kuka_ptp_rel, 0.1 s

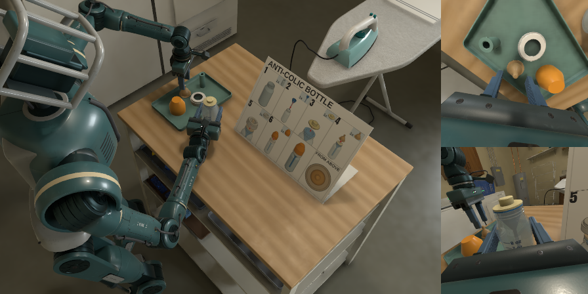R joints 27 1 -60 75 -2 1 -154, 490 201 94, 55 83 0, 83 -55 0, 60. L joints 74 67 -89 94 82 -77 -8, 448 392 69, -1 1 -100, -58 -81 -1, 47. Torso joints 434. Base. Camera 189 -755 1185, 20 57 -80, 94 -34 0

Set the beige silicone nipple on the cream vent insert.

R: GRIP(50.1)
L: PTP_REL {A1 -0.55, A2 -0.24, A3 -0.18, A4 -0.30, A5 -0.27, A6 0.66, A7 0.03}
